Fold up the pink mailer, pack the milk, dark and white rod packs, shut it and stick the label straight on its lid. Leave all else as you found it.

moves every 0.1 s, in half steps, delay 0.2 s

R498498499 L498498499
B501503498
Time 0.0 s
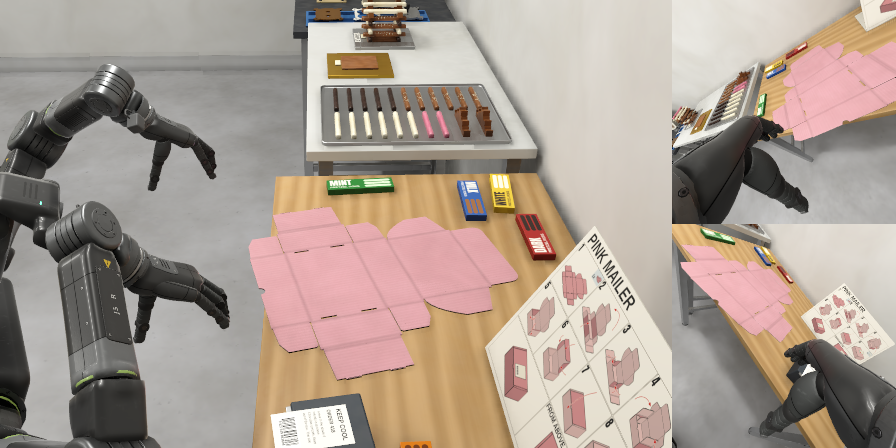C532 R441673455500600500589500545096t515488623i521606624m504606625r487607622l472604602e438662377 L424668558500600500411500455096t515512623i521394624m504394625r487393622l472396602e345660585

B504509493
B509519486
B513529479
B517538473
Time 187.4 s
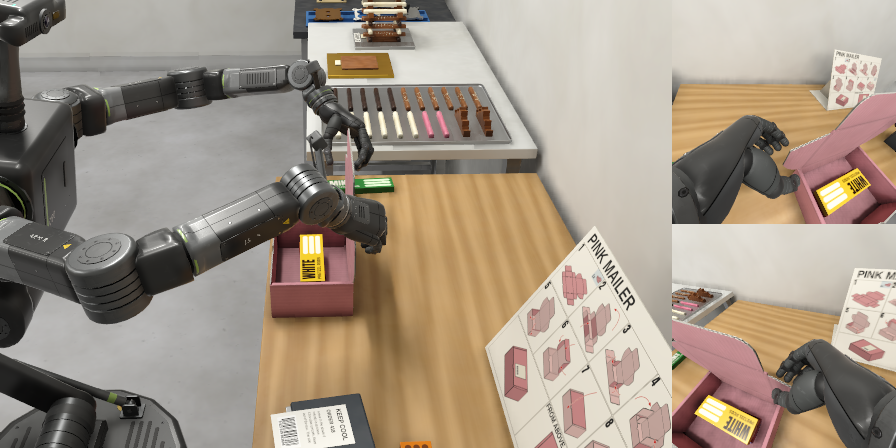C532 R507673519485578560599509512014t515533624i521562625m504563625r487562621l473566610e423644445 L503679594490566426401492507043t515483625i521425625m504424625r488424621l472422609e410661657

R497498501t500501500i500498500m500498500l499498500 Lt501490498i500506499m500504499
Rt500508498i500496499m500498499l500499500 Lt499507501i500496501m500499501
Rt499494502i500504501m500501501
Lt501489502i500507501m499507502
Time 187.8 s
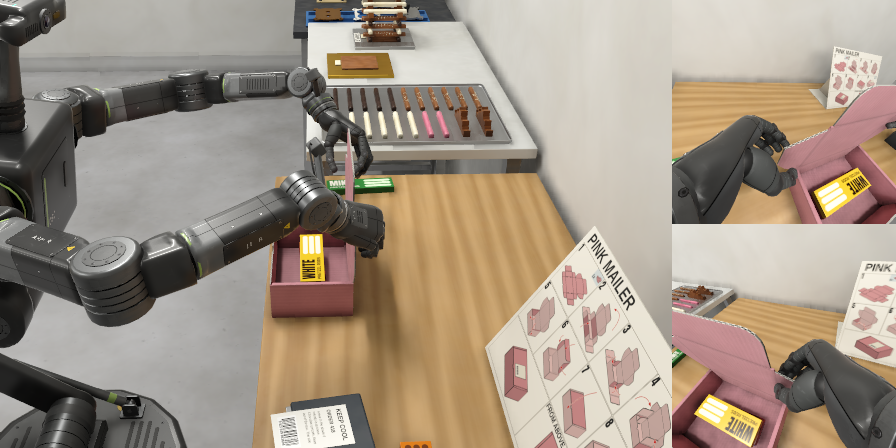C532 R507675520485578560599509512005t516538623i521557625m504560625r487561621l473563610e423645445 L503681592490566426401492507030t516474623i521430625m504427624r488425621l472423609e410662657

Ri500503501 Lt503475496i501515496m500514495
Lt505469491i501515496m500515495
Lt506468486i500515495m501514494
Lt505472485i499514494m501513493
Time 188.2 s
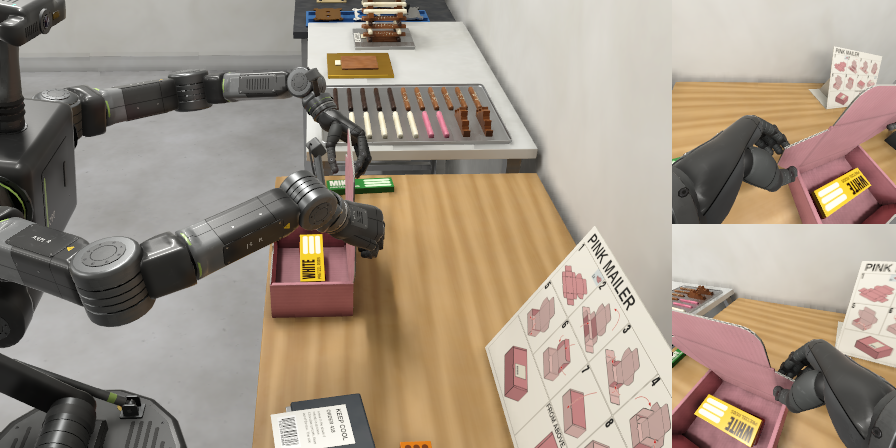C532 R507675520485578560599509512011t515534624i521560625m504561626r487561621l473563610e423645445 L503681592490566426401492507008t517461623i522439623m504436623r488425621l472423609e410662657

Lt505471481m501513493
Lt505471479m500513492
hold
Lt504472480
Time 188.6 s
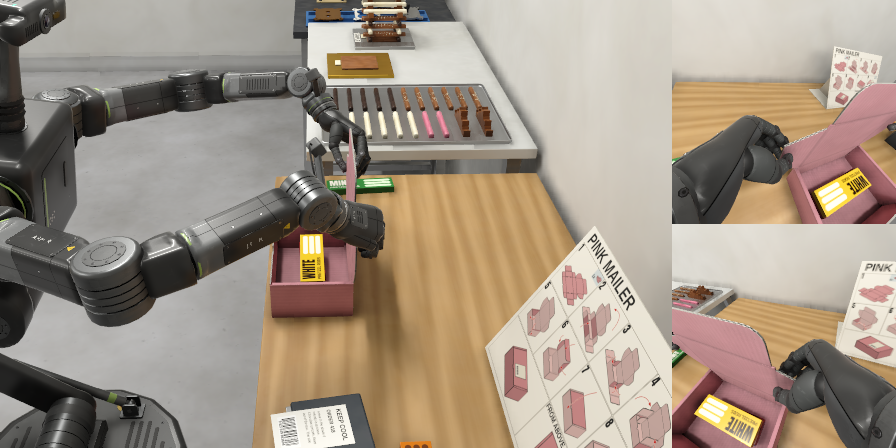C532 R507675520485578560599509512012t515534624i521560626m504561626r487561621l473563610e423645445 L503681592490566426401492507000t519452620i523440623m505441621r488425621l472423609e410662657

hold
hold
R498498499501514503500t500505500i500494500m500494500r500495500l499494500 L491496500501486503500
R496498500500528504500 L483496498500472504500
R491496500500536504500t500505500i500493500m500494500r500495500l500494500e489466492 L475496496501464503500
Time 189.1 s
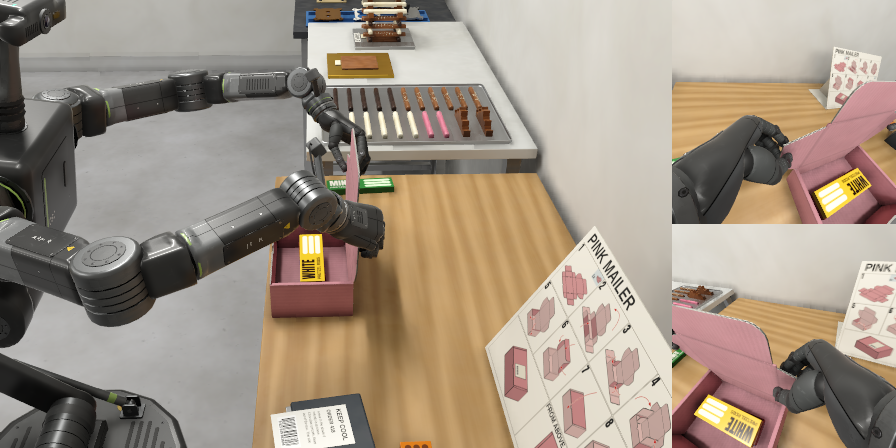C532 R507675520485578561599510512012t515534624i521561626m504561626r487561621l473563610e423645445 L503681592490566426400492506000t519452620i523440623m503441621r488425621l472423609e410662657

R488496501499538502500t500505500i500500499m500501499r500495500l500494500 L473496495501464503500
R489496499500538500500t500504500r500495500 L475496491499464502500
R491498500502538501500t501506498i500495499m500496499l500498499 L478498491499464502500
R493498501502540501500t503520491i499487496m500491498r501496498l501497499 L479498489499464502500
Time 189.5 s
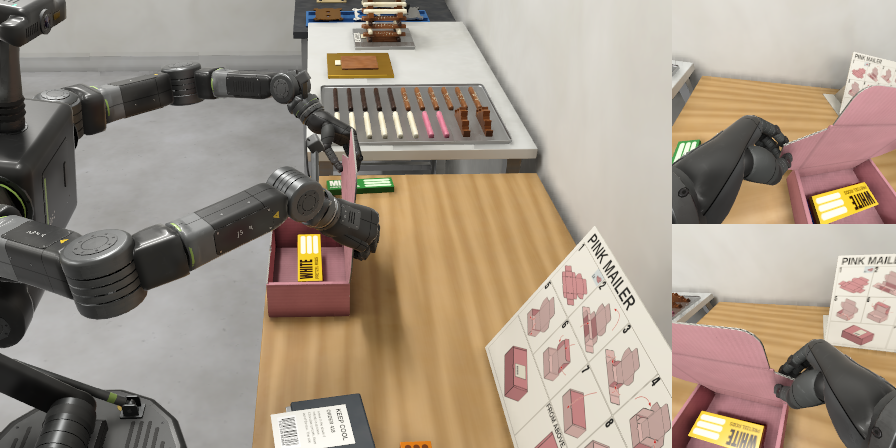C532 R506675521498578562599512488002t515539625i521555625m504556625r487556622l472555610e421638443 L499681592506567426402491484000t518452620i523440623m503440621r488425621l472423609e404658663

R492498502501540503500t505532483i498480492m501488496r501494497l501496499 L478498486499464502500e495486504
R491498504500540500500t505536480i498481491m501490495r501493497l501497499 L479498484499464502500e504490497
R493498505502538501500r501495498l501497499e506474519 L482500483498464499500e508496493
R494496506503538499500i494482491 L484500483498464499500
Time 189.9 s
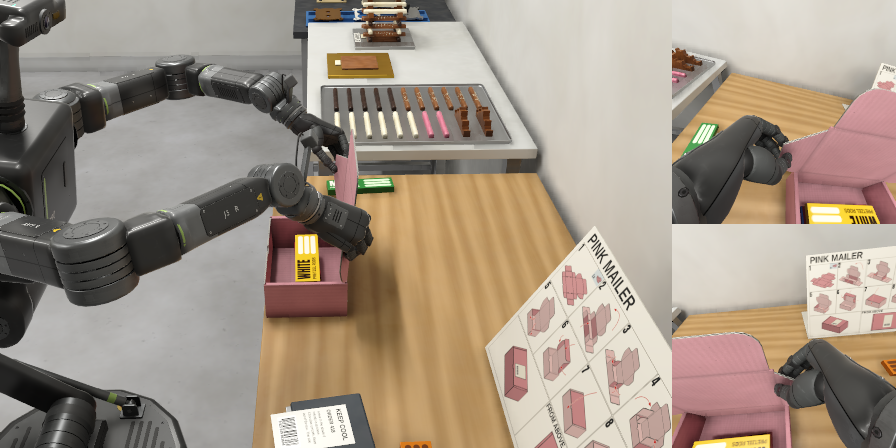C532 R506675520514578561592512464000t515540624i524551625m504553625r487553621l472553610e420634443 L496681590524566429408491461000t518452619i523440623m503440621r488425621l472423609e401656665

R495498504503536499500i496481490 L487502482498466499500
R497498505501524498500 L491502484498476499500
R498498504
R498498504502504501500 L498502495
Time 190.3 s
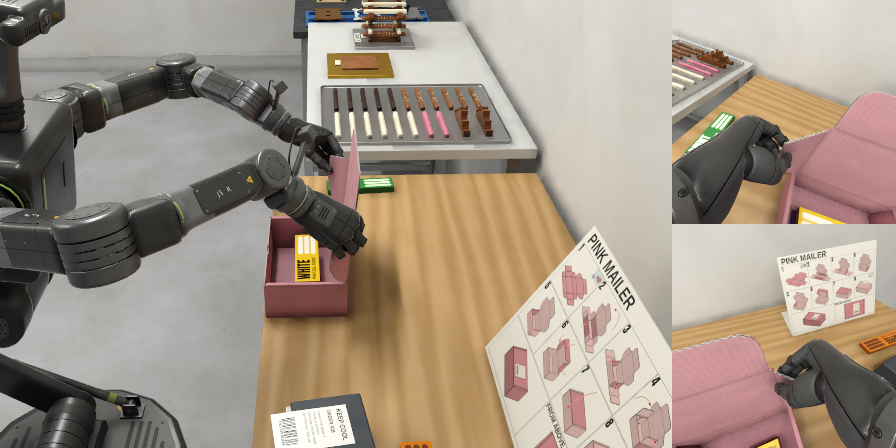C532 R505675521529577556581512443000t514541624i521552625m505553625r487553621l472552609e421630447 L494680588540565436420492441000t518452619i523440623m503440620r488425621l472423609e404657663

hold
hold
hold
R498498504503510499500 L497504489499490502500
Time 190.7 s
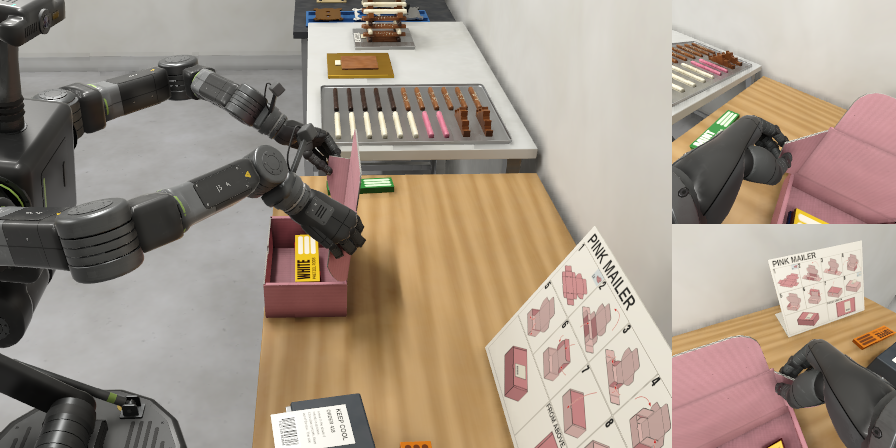C532 R506675521531577556579511440000t514541624i520552625m505553625r487553621l472552609e421630447 L494680588542565437421492439000t519452619i523440623m503440620r488425621l472423609e404657663

R498498504503522499500 L493504483500478500500
R499500506505528498500t507534481i499480490m500490495r501496499 L492506477498472499500
R499500506507528499500 L493506476496472498500
R501500507507528499500e513492527 L495508475495472497500e535504464
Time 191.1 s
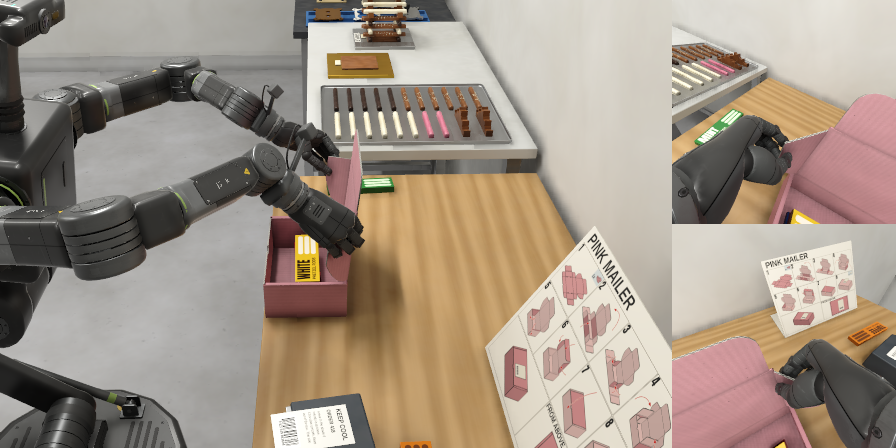C532 R506675521539576552571512431000t514541624i521552625m504553625r488553621l472552609e422629450 L493680586552564443430493429000t519452619i523440623m503440620r488425621l472423609e407657661

R500500509508528498500 L496510473495472497500
R500500509509528496500 L498510474496472495500
R500502509512526495500 L500512475496472495500
R500502509512526495500 L501514478494472494500
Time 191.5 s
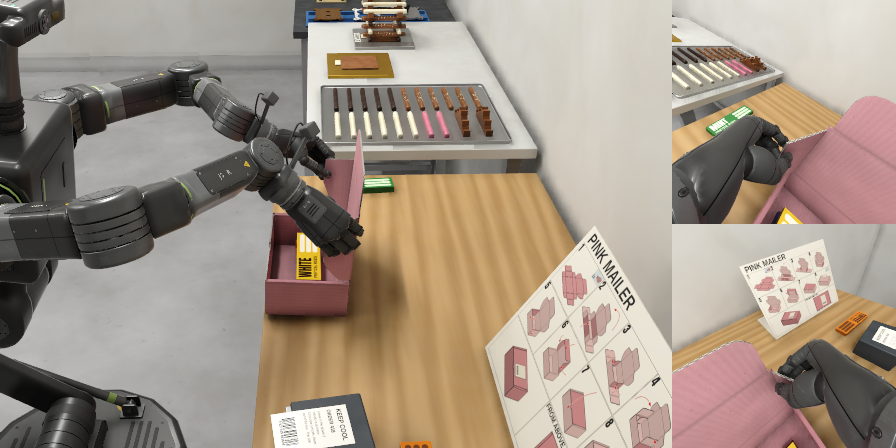C532 R507675521548573548559513421000t514541624i522552625m503553625r488553622l473552609e424628454 L493680583562561451442494419000t519452619i523440623m503441619r488425621l472423609e413658654

R500502509511526492500t507534481l499500500 L502516479494472494500
R501502512512526490500 L505518478494472490500
R501504512512526486500 L508518477493472487500
R503504511515526485500 L508520477492472485500e526546446
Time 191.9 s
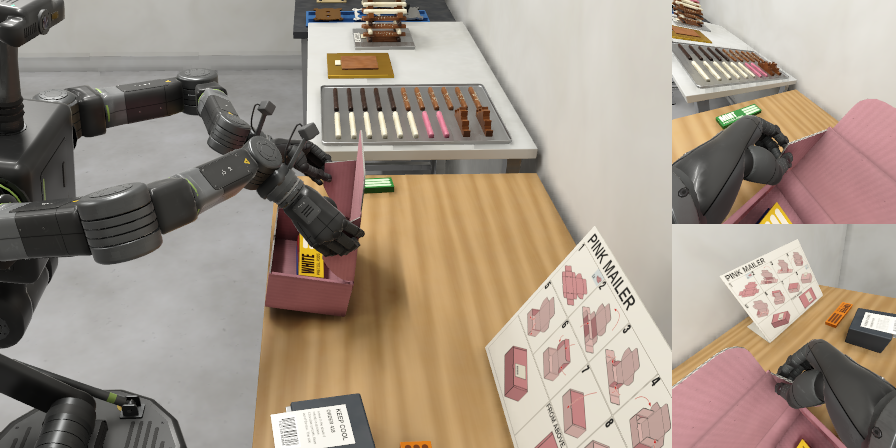C532 R507676521559568543545516412000t514540624i522552625m503553624r488553622l472552609e426629458 L494681580574556462458495409000t520452620i523440623m503441619r488425621l472423609e419661646

R502506508515524485500e516528517 L507520479491474486500e522556446
R502506508512516490500 L505516487493482492500e513546462
L504512493
Rt509536481i497482491l500498500
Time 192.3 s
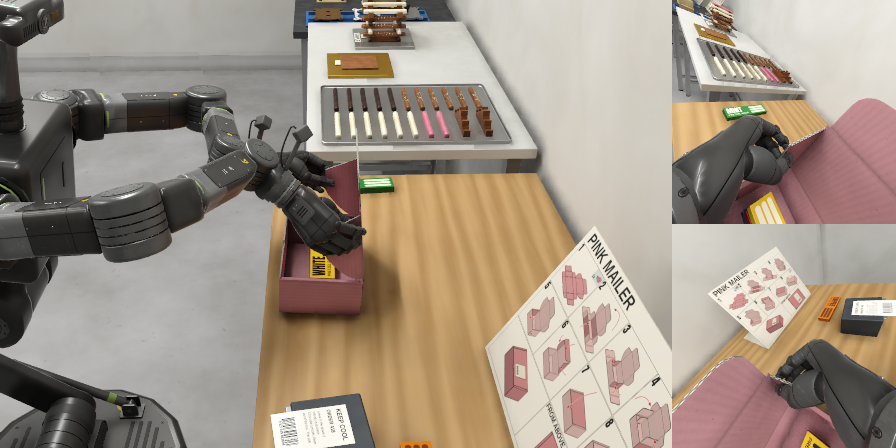C532 R508676522571559538534519408000t513539624i522550625m503553625r488554622l472552609e429633461 L495683577585546473473494404000t520453620i523440623m503440620r488425621l472423609e423668637

hold
hold
hold
R499510506505508491500e515566497 L504514493497494494500e501528485
R498514508508514481500e522620498 L506522489495486484500e502550471
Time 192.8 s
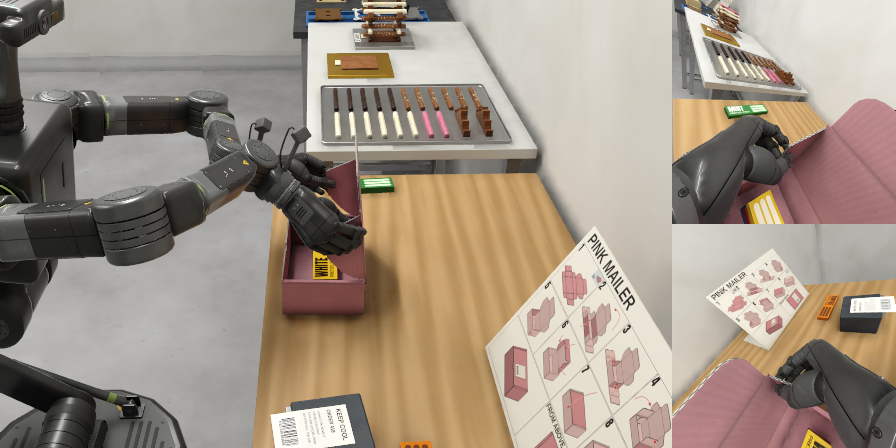C532 R508676522572559538534519408000t513539624i522551625m503553625r488554622l472552610e429633461 L495683577585546474474494404000t520453620i523440623m503440620r488425621l472423609e423669637

R494518506511518474500t510536481l500497499e521644500 L504528488494484477500e498566465
R494520503511516474500e509632505 L500528491495488475500e492566473
R490522502510510473500e500614504 L496530495495494475500e483566484
R488524501507506474500e491602500 L492532498497498476500e479564493
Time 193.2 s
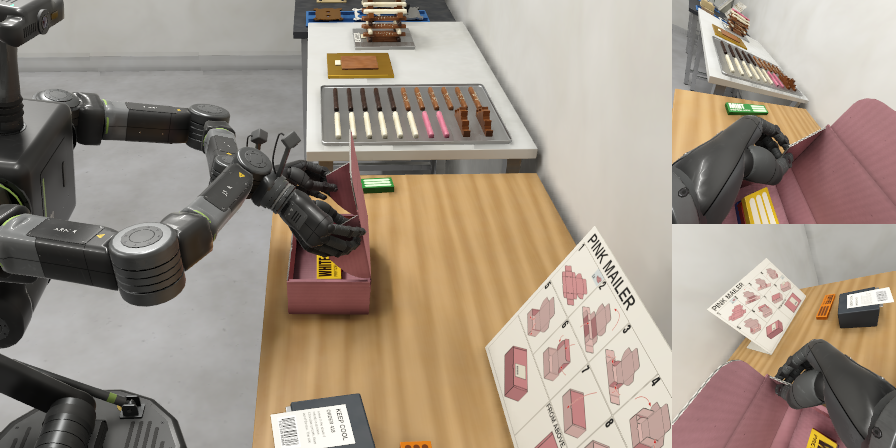C532 R508676523582546533528518406000t513539624i522551625m503553625r488554622l472552610e432655461 L496685576593533481482495402000t520453620i523440623m503440620r488425621l472423609e423679632

R487526500505502473500t512536480r500495498e488592498 L492532498500500475500e475562496
R487528500504502475500e483586498 L494532499500500475500e473560495
R487530500505500478500e481576497 L494532499500502479500e471560496
R485530499503500481500e481566497 L492532498500502482500e466560496
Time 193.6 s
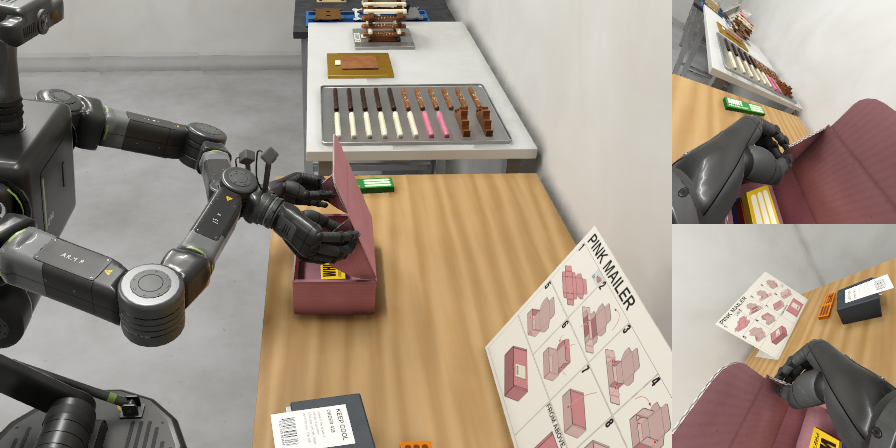C532 R504679523590528533530514406000t513539624i522550625m503553625r487554622l472552610e430671460 L495690576598514482482498402000t520453620i523440623m503440620r488425621l472423609e419690630

R485532499501498485500e480560496 L491532500501504485500e463562496
R485532499500498487500e478556495 L493532501503504486500e459560496
R486534497499496488500e475552491 L492534502504506488500e458556498
R487534495498496490500e476542490 L495532502504506488500e460548499
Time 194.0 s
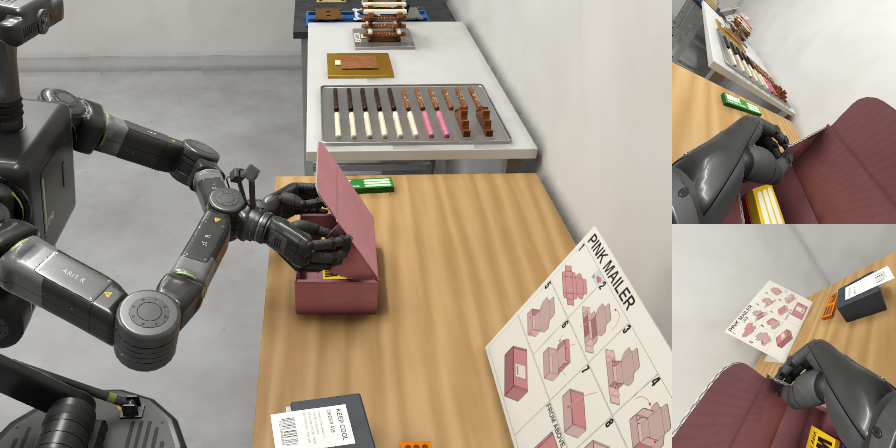C532 R501681523592518534532510406000t513539624i522551625m504554625r487554622l471551609e427682459 L494693576598504481481502402000t520453620i523440623m503440620r488425621l472423609e412701630

R493528496500496496500e482528491 L497524501e473532499
L500516500
Rt511536481i497480490m501488494
hold
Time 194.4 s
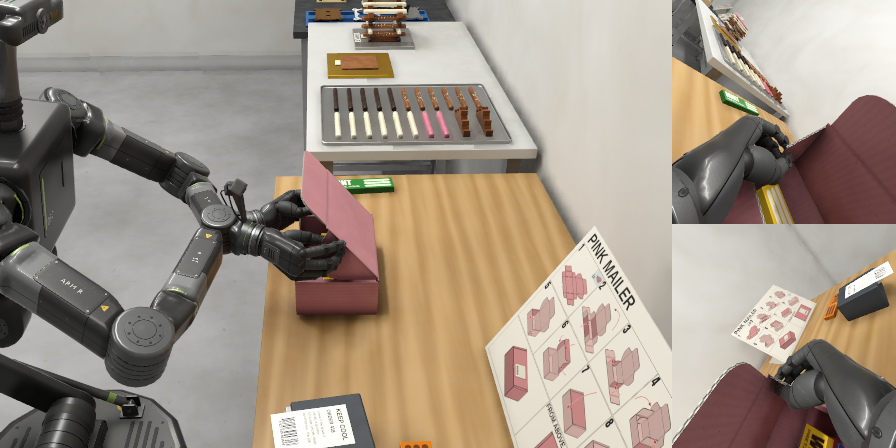C532 R499684523593512535534506406000t514539624i522551625m503554625r487554622l471550609e424687458 L492696576598498479479505402000t520453620i524440623m503440620r488425621l472423609e407707630

hold
R501506498501498503500t506519493i498490496m501494497r500498499l500499500
R498500499500500500500t500501500i501500500m501500500r500500501l501500500e496512500
R498498499t500499500i501501500m501501500r500501500l500501500e495512502
Rt500499500i501501500m500502500r500502500
Rt501499500i500502500m500502500r500503499l500503500
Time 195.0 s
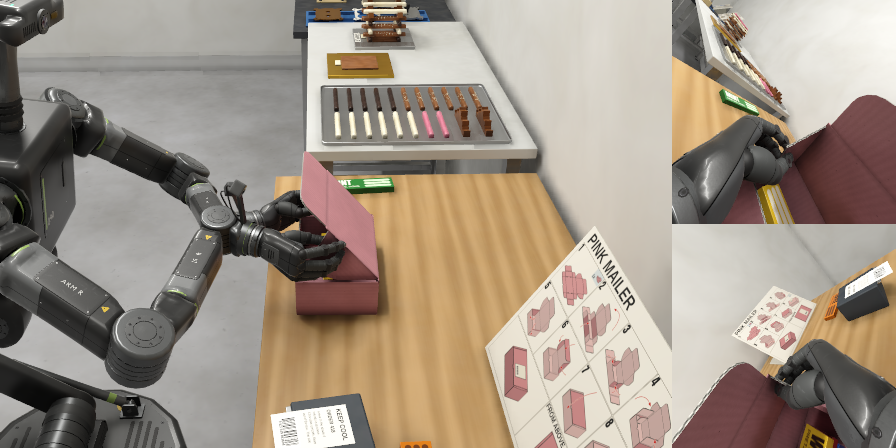C532 R499684523593511534534506406001t514538624i522553626m503554626r487554623l472551609e423689459 L493697576598498479479505402000t520453620i524440623m503440620r488425621l472423609e407707630

R494498499t501498500i500502500m500503500r500503500l500504500
R470494500t501491500i501513501m500508500r500508500l500513500e488522498
R446490499t501486500i499516500m500513500r500511500l500516500e477544501
R430488499t501483500i499518500m500513500r500516499l500519500e469558504
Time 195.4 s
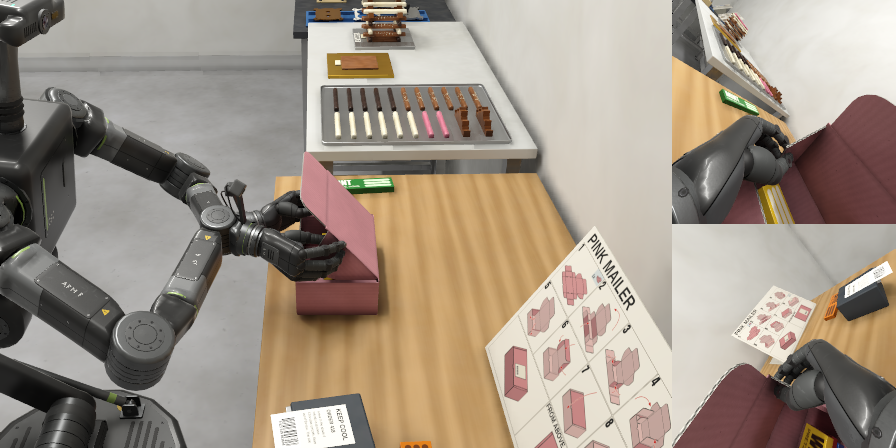C532 R498683523593512535534506406005t514536624i522555626m503557626r487558622l472554609e423690458 L493697576598498479479505402000t520453620i524440623m503440620r488425621l472423609e407707630

R428486498500498500500t500483500i498516499m501514500r500517499l500519500e468556505
R438482492493492505500t500485500i499515500m501516500r501513500l499518500e470540493
R452476484485486510500r500511500l501512500e473522479
R476470476478480516500i500505500r500507500e477500463
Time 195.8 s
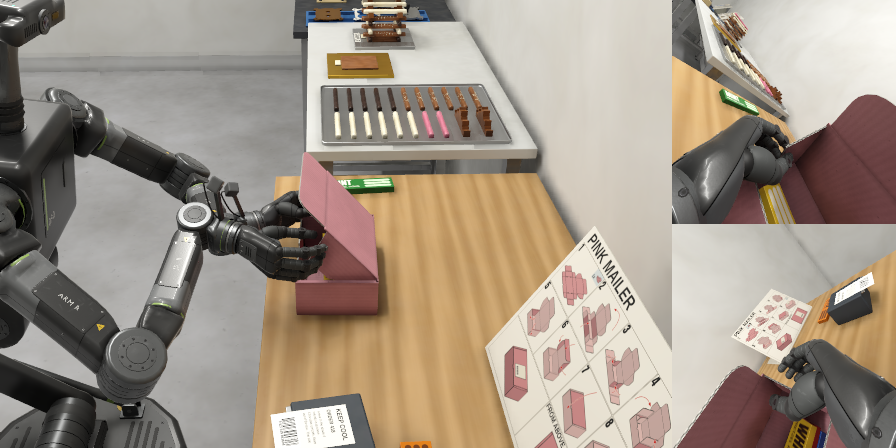C532 R486681523593512536535506407043t515517625i521577626m504574626r487576621l472578610e417700458 L493697576598498478479505402000t520453620i524440623m503440620r488425621l472423609e407707630

R496470473475476516500e485476451
R509470471473474517500e492458442
R511472470472474519500e496448439 L500506500501500503500
R513472471472474519500e496444444
